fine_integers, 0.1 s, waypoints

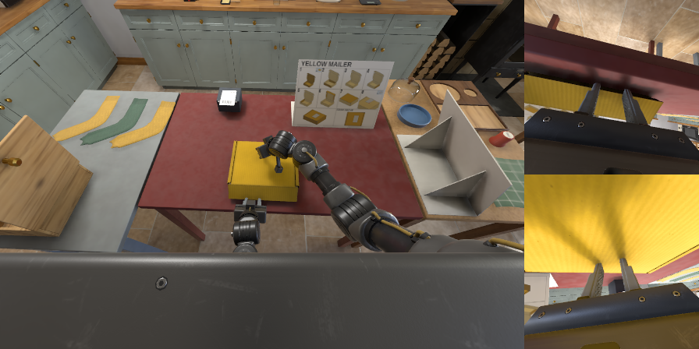R 628 -10 81, 52 28 -80, -48 88 0, 30. L 410 38 26, 75 -4 -66, 5 100 0, 41. Base. Head 0 60. Camera 113 0 755, 50 0 -87, 0 -100 0
62839,-978,8113,-6254,24383,1997,3007,41002,3760,2629,588,22928,-240,4076,0,0,0,0,10479

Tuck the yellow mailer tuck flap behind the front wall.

62659,-983,7115,-6310,24579,2011,3035,41185,3748,2592,483,23779,-139,4064,8,0,-2,15,10475
